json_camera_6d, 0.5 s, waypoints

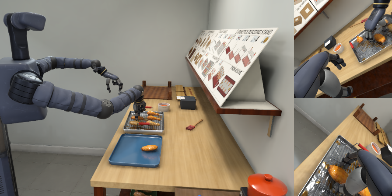R -64 119 1495, -1 96 28, 6 -27 96, 45, tips 15 16 125, 24 76 125, 7 75 126, -10 41 58, -22 41 53. L -229 -57 1653, 14 95 27, -99 13 5, 55, tips 15 -12 125, 24 -81 125, 6 -82 125, -10 -40 66, -21 -39 60. Base. Camera 1471, 1 -96 -28
{"right": {"position": [-0.064, 0.119, 1.495], "rotation": [-0.998, -0.024, 0.056, 0.060, -0.274, 0.960], "gripper": 0.045, "thumb": [0.015, 0.016, 0.125], "index": [0.024, 0.076, 0.125], "middle": [0.007, 0.075, 0.126], "ring": [-0.010, 0.041, 0.058], "little": [-0.022, 0.041, 0.053]}, "left": {"position": [-0.229, -0.057, 1.653], "rotation": [-0.017, 0.274, -0.962, -0.991, 0.126, 0.053], "gripper": 0.055, "thumb": [0.015, -0.012, 0.125], "index": [0.024, -0.081, 0.125], "middle": [0.006, -0.082, 0.125], "ring": [-0.010, -0.040, 0.066], "little": [-0.021, -0.039, 0.060]}, "base": [0.000, 0.000, 0.000]}

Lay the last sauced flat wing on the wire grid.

{"right": {"position": [-0.049, 0.082, 1.415], "rotation": [-0.999, -0.019, 0.049, 0.052, -0.275, 0.960], "gripper": 0.055, "thumb": [0.015, 0.012, 0.125], "index": [0.024, 0.081, 0.125], "middle": [0.007, 0.081, 0.126], "ring": [-0.010, 0.040, 0.065], "little": [-0.022, 0.040, 0.057]}, "left": {"position": [-0.229, -0.057, 1.652], "rotation": [-0.017, 0.274, -0.962, -0.991, 0.126, 0.053], "gripper": 0.055, "thumb": [0.015, -0.012, 0.125], "index": [0.024, -0.082, 0.125], "middle": [0.006, -0.082, 0.125], "ring": [-0.010, -0.040, 0.065], "little": [-0.021, -0.039, 0.060]}, "base": [0.000, 0.000, 0.000]}
